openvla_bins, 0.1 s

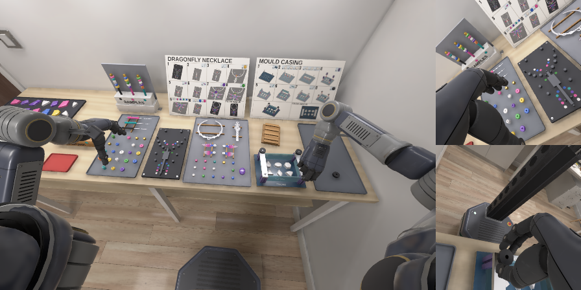R 338 108 639, -1 61 80, -44 71 -55, 19, tips 15 28 124, 24 61 125, 6 63 125, -10 43 56, -22 42 51. L -333 3 544, 0 61 79, -9 79 -61, 96, tips 15 12 123, 21 -106 124, 4 -106 125, -13 -107 122, -28 -104 102. Base. Camera 665, 0 -61 -80

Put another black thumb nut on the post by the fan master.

128 128 128 128 128 128 9 128 128 128 128 128 128 128 128 128 128 128 128 128 128 128 128 128 128 128 128 128 255 128 128 128 128 128 128 128 128 128 128 128 128 128 128 128 128 128 128
